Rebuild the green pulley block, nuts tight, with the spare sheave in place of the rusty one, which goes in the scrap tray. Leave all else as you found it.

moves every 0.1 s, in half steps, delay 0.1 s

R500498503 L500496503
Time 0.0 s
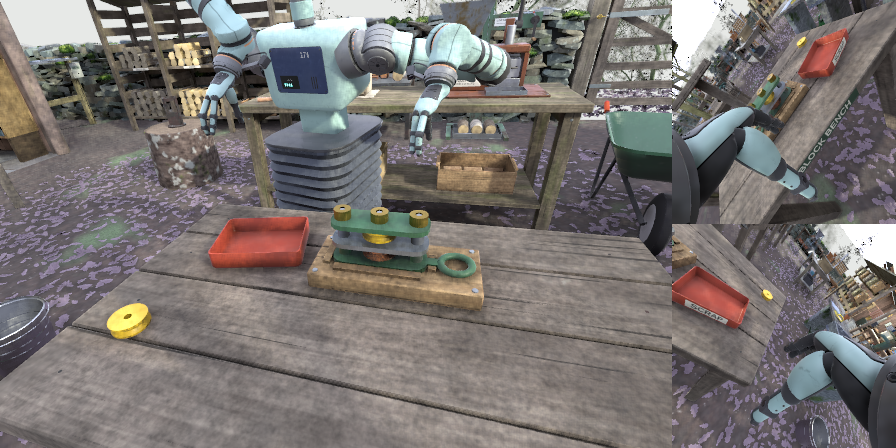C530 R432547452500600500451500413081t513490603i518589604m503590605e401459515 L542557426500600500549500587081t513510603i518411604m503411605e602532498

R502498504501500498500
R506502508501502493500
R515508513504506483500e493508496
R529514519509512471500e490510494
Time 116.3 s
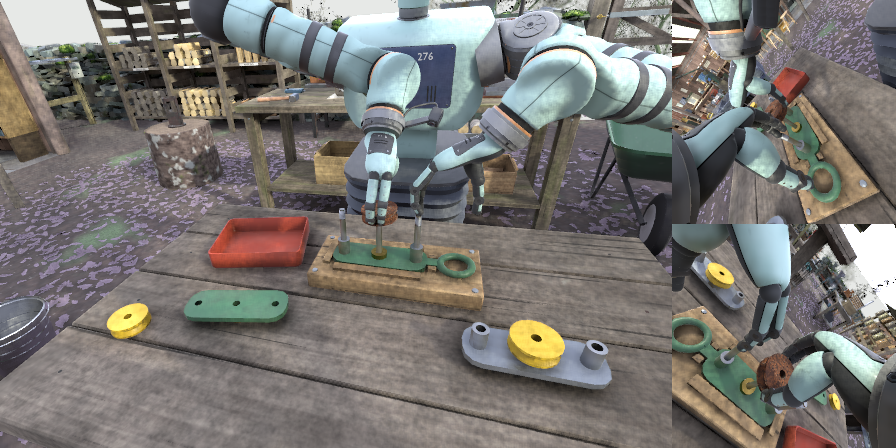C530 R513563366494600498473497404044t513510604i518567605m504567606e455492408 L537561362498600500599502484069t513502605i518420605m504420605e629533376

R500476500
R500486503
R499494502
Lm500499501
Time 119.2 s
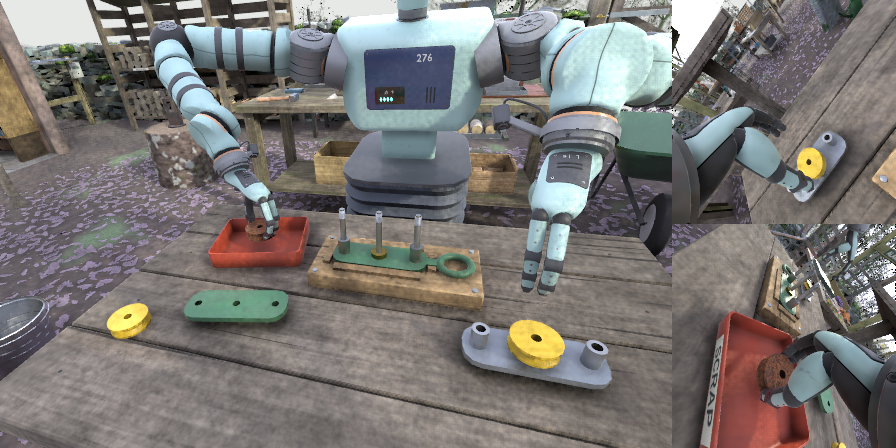C530 R459584390495599491573497432044t513510604i519566605m503567606e409505463 L550559322500600501543499590072t513503605i518418605m503418605e628523374

R503518503t501517498i499490499m500492498 L508566481500480500500
R503506500t500506500i500497500m500497500 L505574491500490500500
R503500503t500499500i500501500m500501500 L504566498
R503500503t500499500i500501500m500502500 L503548503
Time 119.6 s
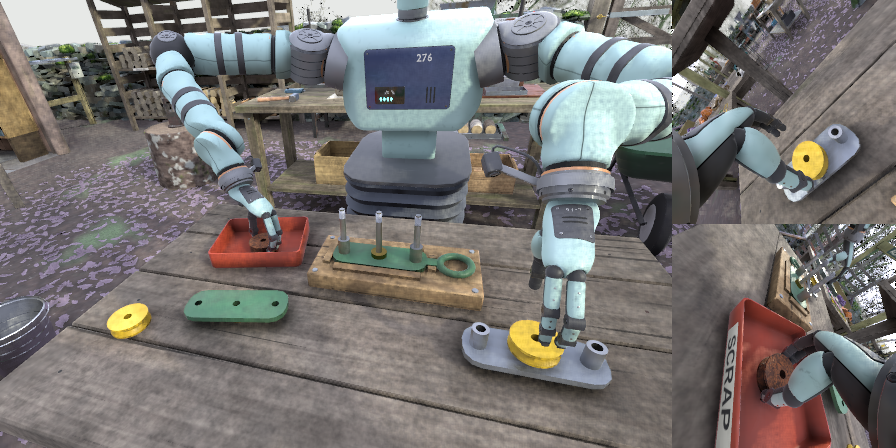C530 R459590390495599490573497432045t513510605i518567605m503567606e409509461 L552572318500600500528500596072t513503605i518418605m503418605e626530374

Rt500498500i500502500m500502500 L500530503
Rt500498500i500502500m500503500 L499512502
Rt501495500i500506500m500506500
Rt501490500i500510500m500509500 L502498501
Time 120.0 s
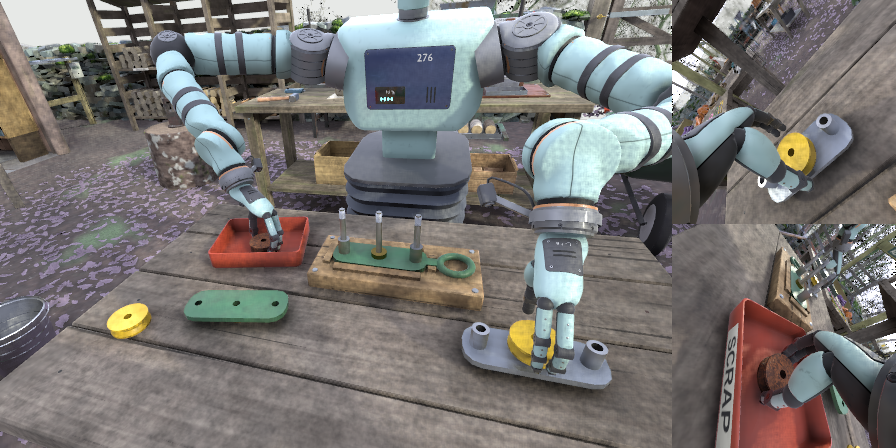C530 R459590390495599490573497432049t512508604i518569605m503569606e409509461 L552580318500600500528500596072t513503605i518418605m503418605e625534375

Rt500489500i499508500
Rt500490499i499504500m500504499
hold
hold
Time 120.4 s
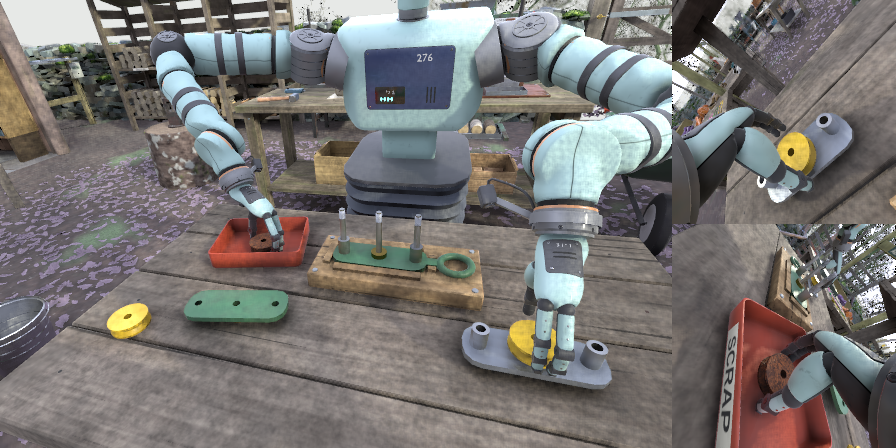C530 R459590390494599490573498432067t512498605i518578605m503577606e409509461 L552580317500600500528500596072t513503605i518418605m503418605e625534375

Rt501499500
Rt501501500
R504498501t500503500 L503496503
Rt500504501
Rt500505501
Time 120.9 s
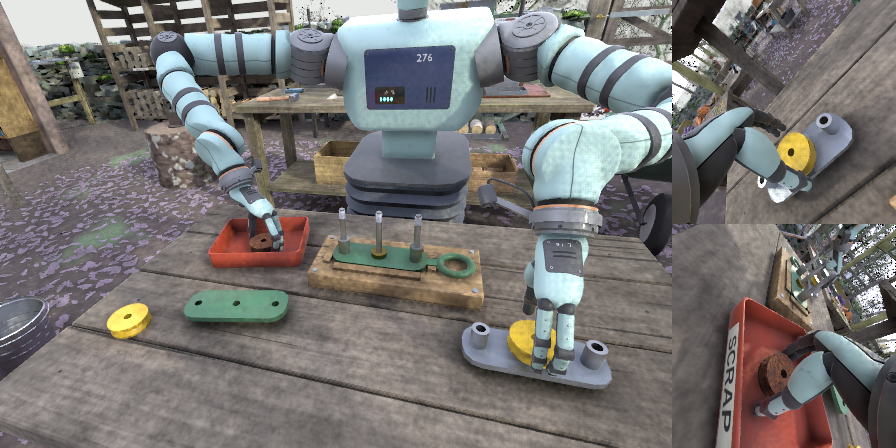C530 R459591390494599490573497432069t513496604i518578605m503577605e409509461 L552580317500600500528500596072t513503605i518418605m503418605e625534375

Rt500505501
Rt500505501
R502490501t500502501i500502500m500503500
R502478501
R502462501t500499500
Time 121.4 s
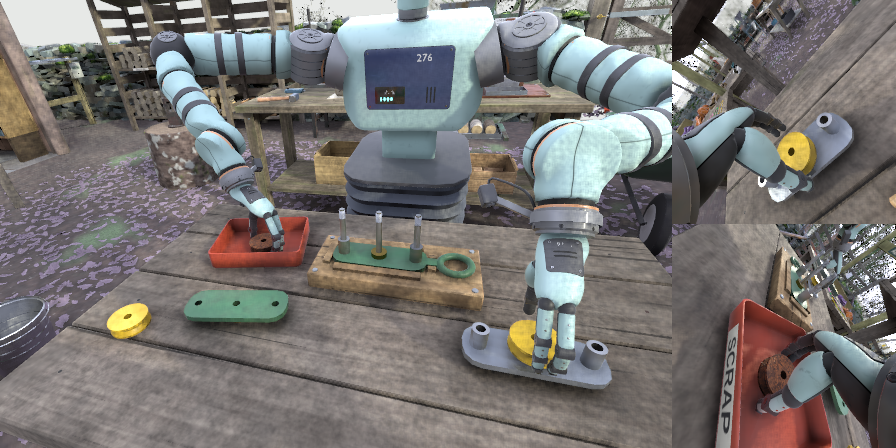C530 R459590390494599491573498432065t513500605i518578605m503578605e409509461 L552580318500600500528500596072t513503605i518418605m503418605e625534375

R502450501
R492450491500508500500t500499499
R475456471500520500500
R459468455501530498500
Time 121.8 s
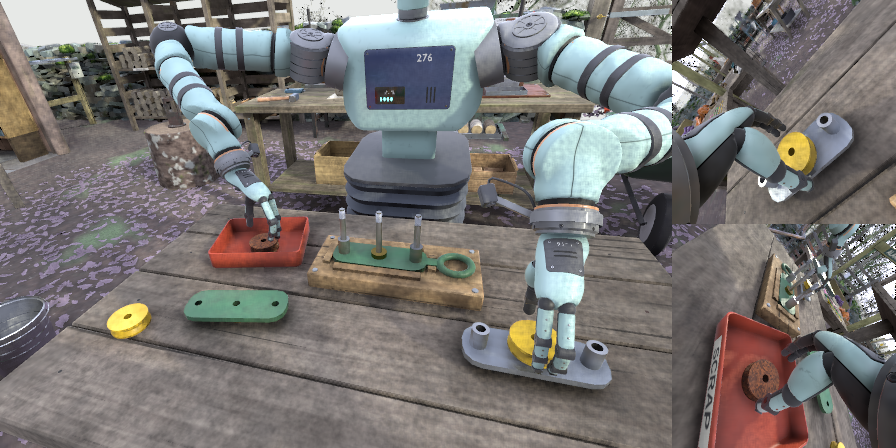C530 R458581389494599490571497430068t512499605i518580605m503580605e409504464 L552580318500600500528500596072t513503605i518418605m503418605e626534375

R453482447500536497500
R451492443500536497500e505500470
R451496443501538498500
R452496446500538500500
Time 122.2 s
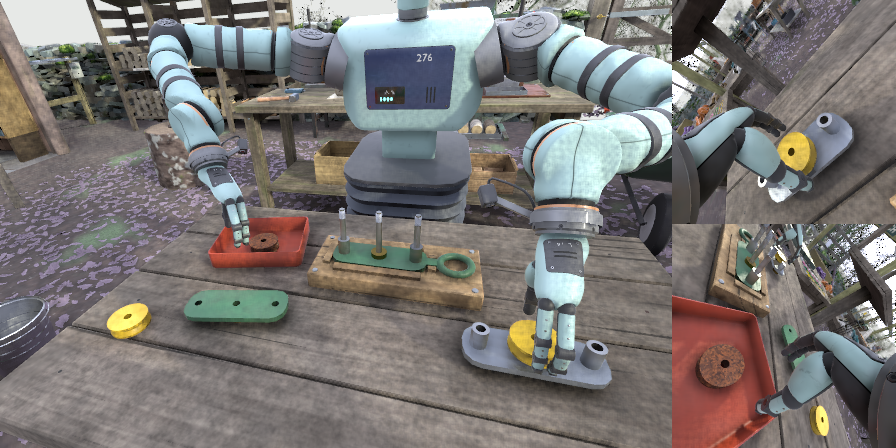C530 R448577377494600493552497414069t512499604i518580605m503580605e410503460 L552580317500600500528500596072t513503605i518418605m503418605e625534375

R450496445500538500500
R448496443498538499500
R450498445498538499500
R450498445500538500500
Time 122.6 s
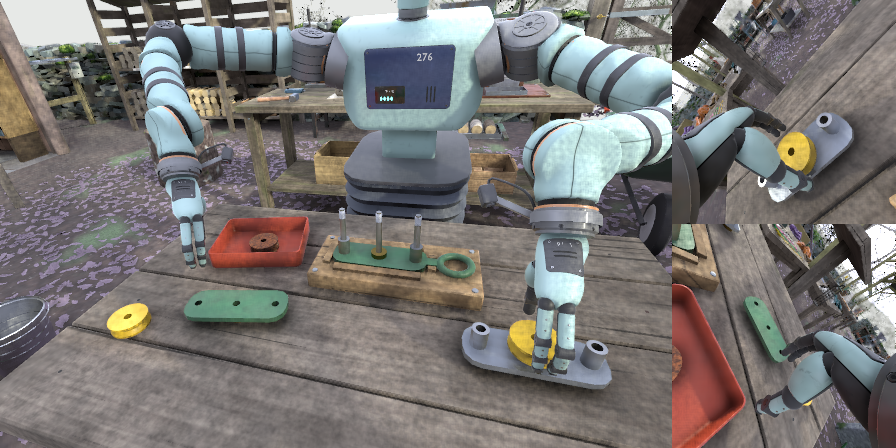C530 R437577365494600496525497403069t512499604i518580605m503580605e411505453 L552580318500600500528500596072t513503605i518418605m503418605e625534375

R450496445500538500500
R451498443497538500500
R451500443497538500500
R453506447498534499500e527512444
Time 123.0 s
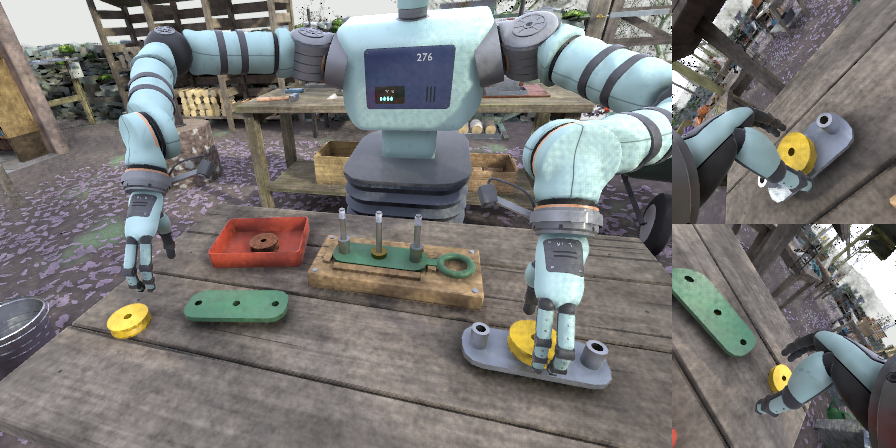C530 R426577352495600498496497400069t512499604i518580605m503580605e414507445 L552580317500600500528500596072t513503605i518418605m503418605e625534375

R459514455498530499500e527518447
R472522468499522502500
R488526487
R497520500
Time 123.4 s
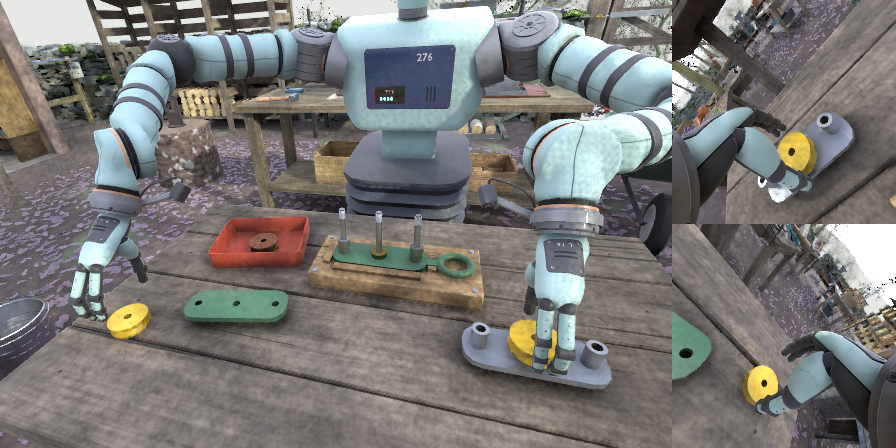C530 R417580342496600499474498404069t512499604i518580605m503580605e419511435 L552580317500600500528500596072t513503605i518418605m503418605e626534375

R502508504499502502500
hold
hold
hold
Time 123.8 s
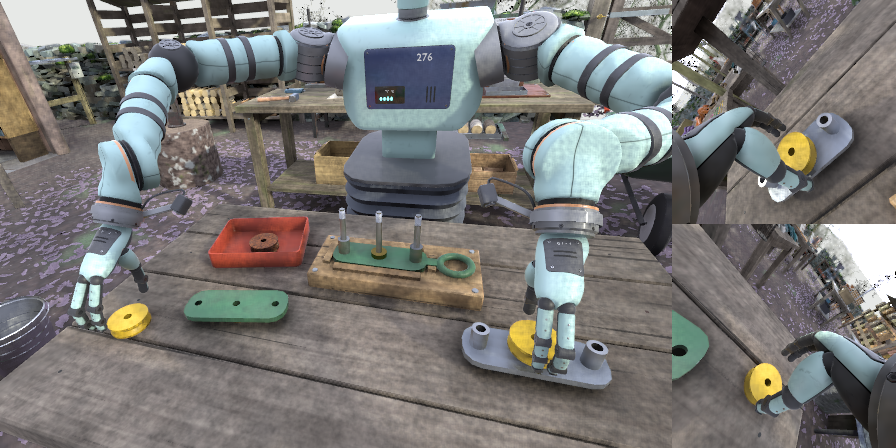C530 R416583342495600498472497404069t512499604i518580605m503580605e419513434 L552580318500600500528500596072t513503605i518418605m503418605e626534375

R499506504
R498516509t500503500i500497500m500497500
R498524509t500505500i500498500m500498500
R500526506t501513501i500493501m500496501
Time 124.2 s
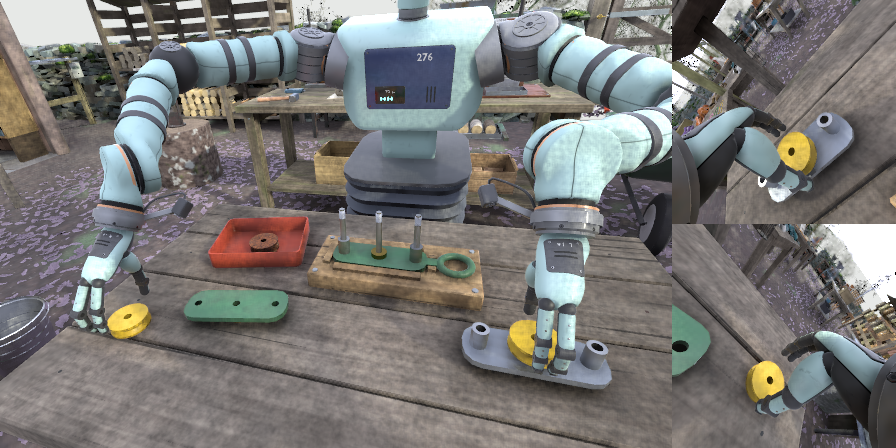C530 R416585342495600499472497404068t512499604i518579605m503580605e419514434 L552580317500600500528500596072t513503605i518418605m503418605e626534375

R502522504t500504500i500498500m500499500
R500514503t500502500i500498500m500497500
R500506503t500498500i500495500m500493500
Ri500490500m500488500
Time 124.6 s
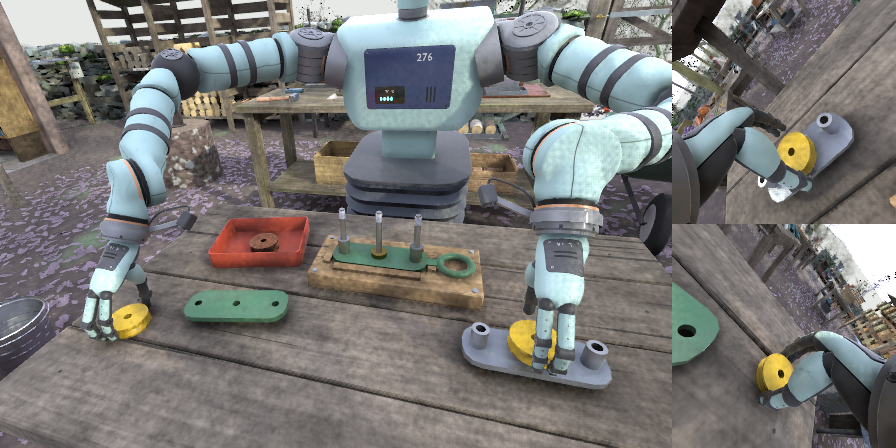C530 R416591343495600498472497404057t513506605i518575606m503577605e420517434 L552580317500600500528500596072t513503605i518418605m503418605e626534375

Rt500499500i500489500m500488500
Rt500507500i500499500m500501500
Rt500515499i500498500m500502500
Rt501524497i500493499m500500499
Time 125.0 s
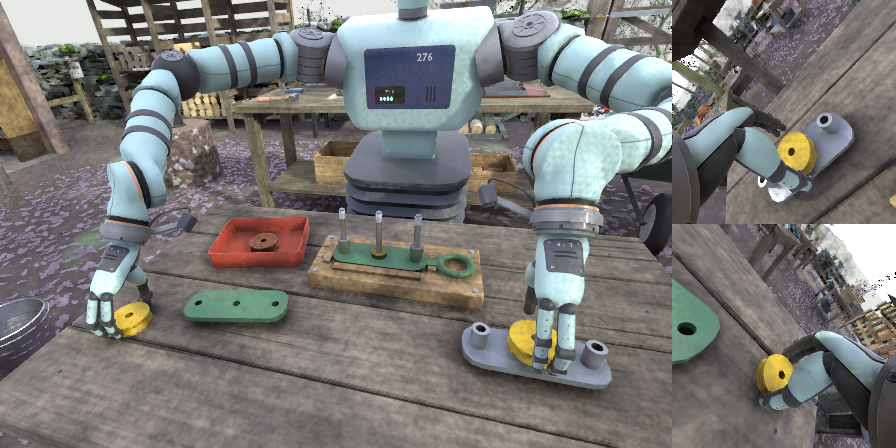C530 R416591343495600498472497404049t513505605i518567606m503566605e420517434 L552580317500600500528500596072t513503605i518418605m503418605e626534375

Ri500489499
R502496501t502522496i499483497m501491498
Ri499482497
hold
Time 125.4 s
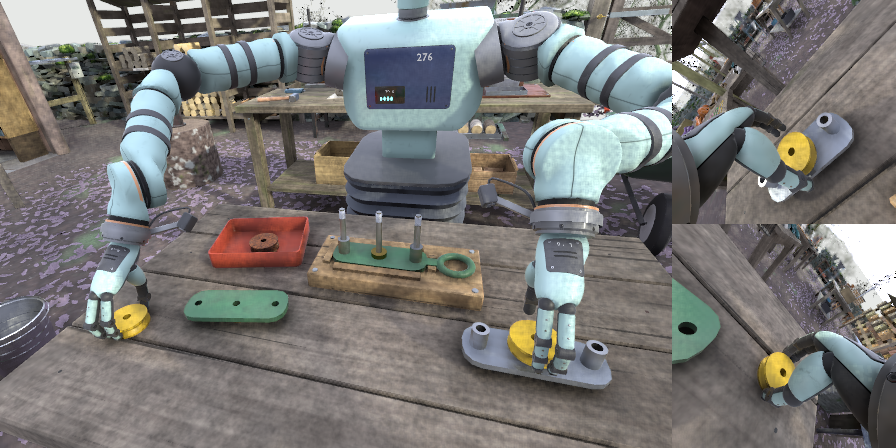C530 R416591343495600499472497404045t513512604i518569606m503569605e420517434 L552580317500600500528500596072t513503605i518418605m503418605e626534375

hold
hold
R503484503
R503472503
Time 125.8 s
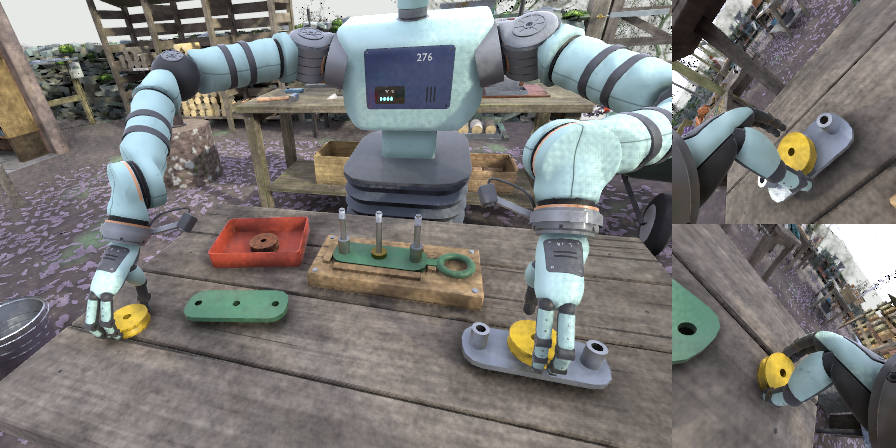C530 R416591343495600499472497404044t513512605i518568605m503569605e420517434 L552580317500600500528500596072t513503605i518418605m503418605e626534375

R502456504
R503440503
R507420504
R515406504e498454509
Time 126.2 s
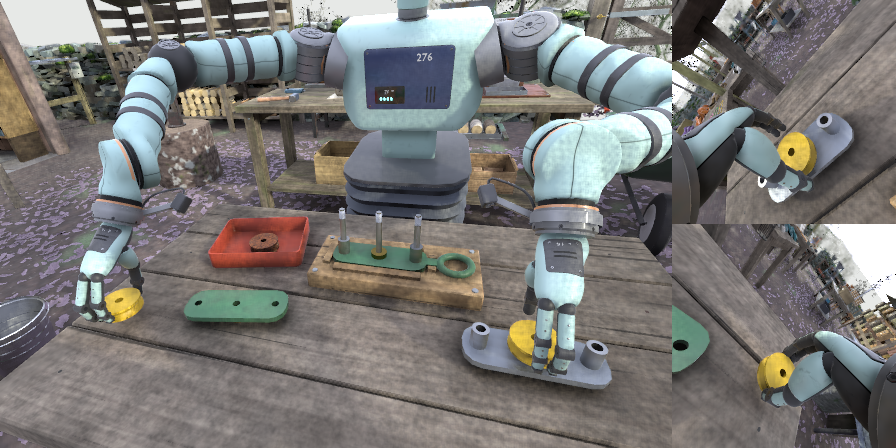C530 R416581343495600498472497404044t513512605i518568605m503568605e419513436 L552580317500600500528500596072t513503605i518418605m503418605e626534375

R525402508e501450508
R538404511e502452510
R558418515
R577438521
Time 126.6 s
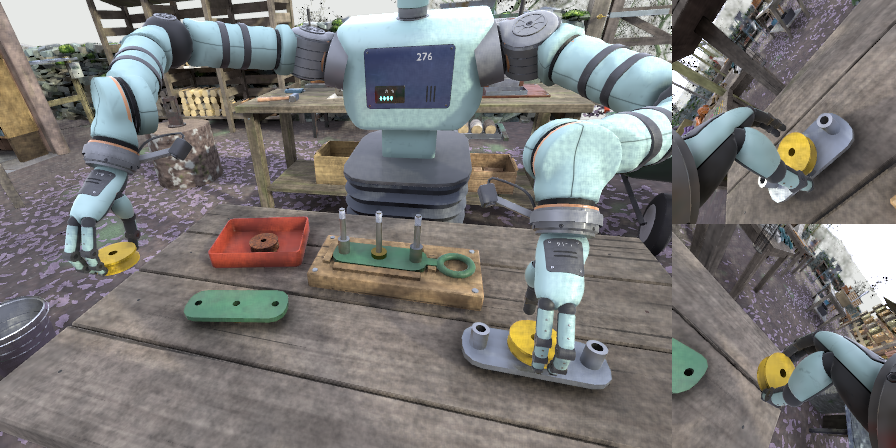C530 R422561344495600498472497404044t513512605i518568605m503568605e418502439 L552580317500600500528500596072t513503605i518418605m503418605e626534375

R591464522
R597486525
R601494526
R603496527
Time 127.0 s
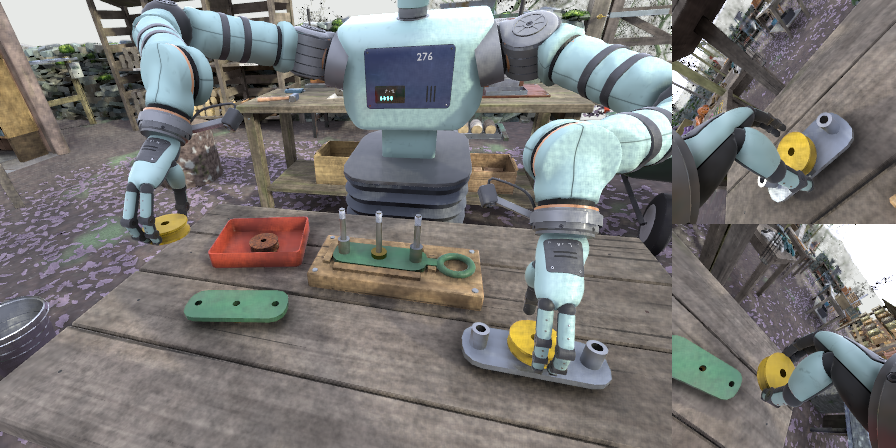C530 R442555349494600498472497404044t513512605i518568605m504568605e419496439 L552580317500600500528500596072t513503605i518418605m503418605e625534375

R601496526
R600496527e528484464
R599494526e533484458
R599496526e539488454
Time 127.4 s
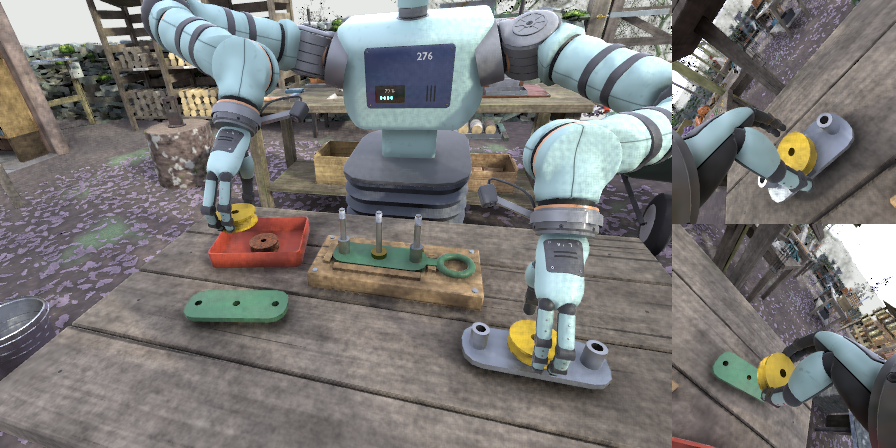C530 R464555354494600498472497404044t513512605i518568605m504568605e424493433 L552580317500600500528500596072t513503605i518418605m503418605e625534375

R599498526e544490451
R600494524t503522496m500492499e550486450
R599494526e561482452
R599496529
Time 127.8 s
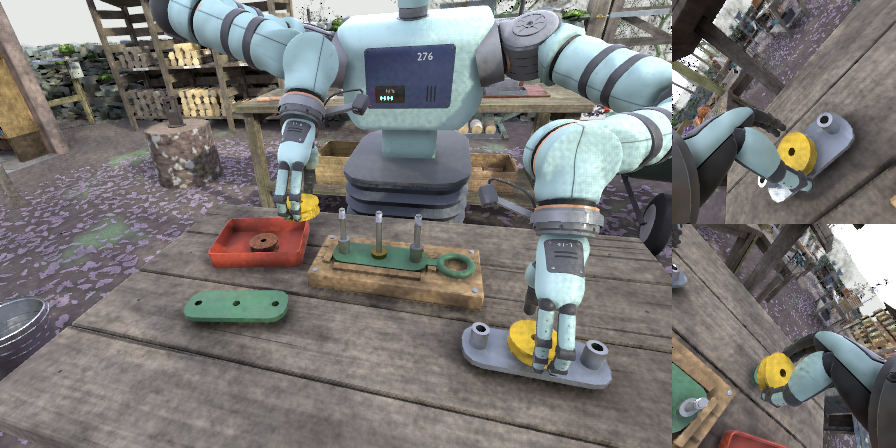C530 R487555359494600498472497404044t513511605i518568605m503568605e433490423 L552580317500600500528500596072t513503605i518418605m503418605e625534375

R597498527
R593498524
R574504521
R554508517
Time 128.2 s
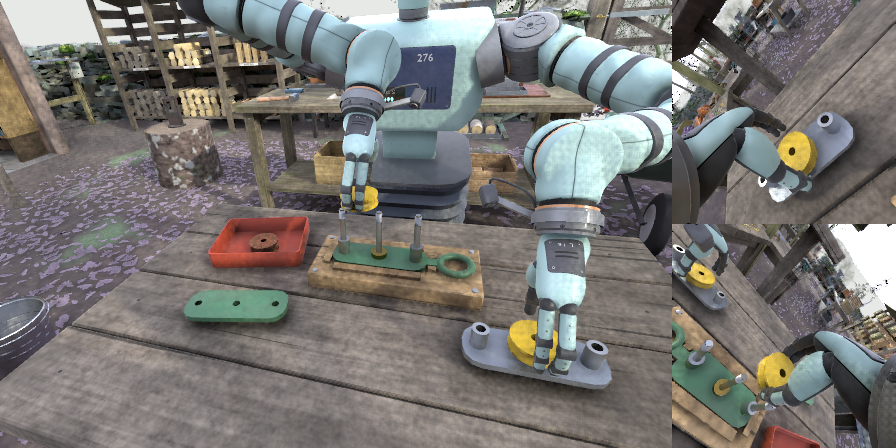C530 R508556364494600498472497404044t514511605i518568605m503568605e449486413 L552580317500600500528500596072t513503605i518418605m503418605e626534375

R528510510
R507510504
R499506502
R497502503
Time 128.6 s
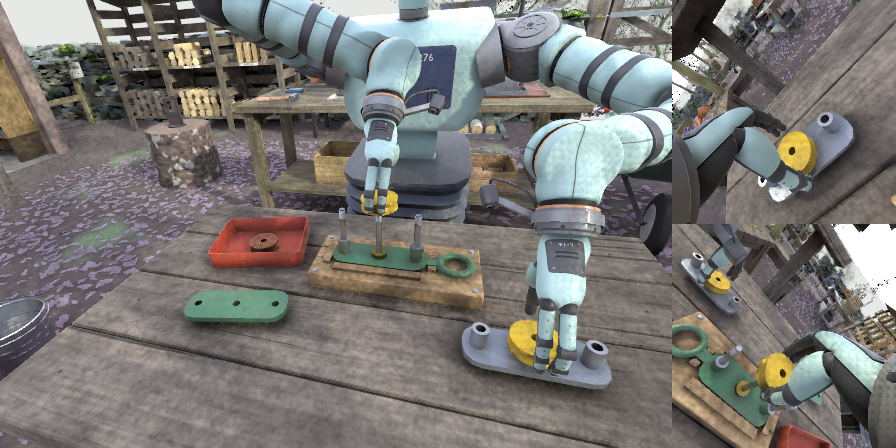C530 R513559366494600499472497404043t514512605i518567605m503568605e456487409 L552580317500600500528500596072t513503605i518418605m503418605e626534375

Rt500522495i499485497
R499498504
hold
hold
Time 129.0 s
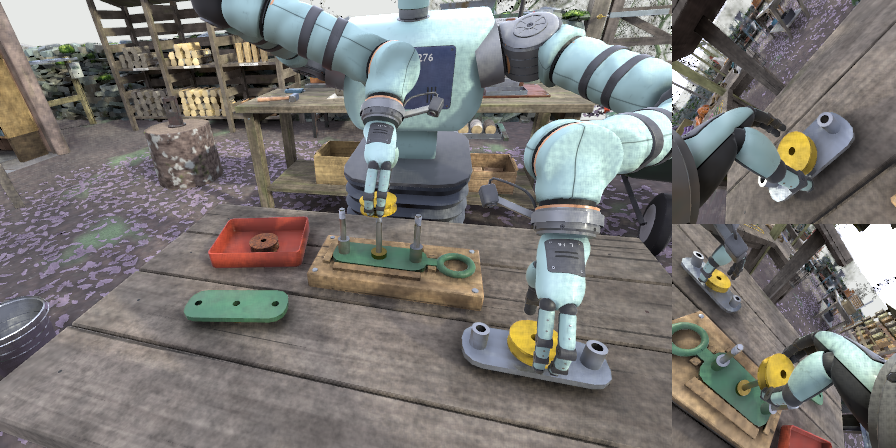C530 R513560366495600498472497404043t514512604i518567605m503568605e456487409 L552580317500600500528500596072t513503605i518418605m503418605e626534375

R499496502
hold
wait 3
R497496503
R496496505
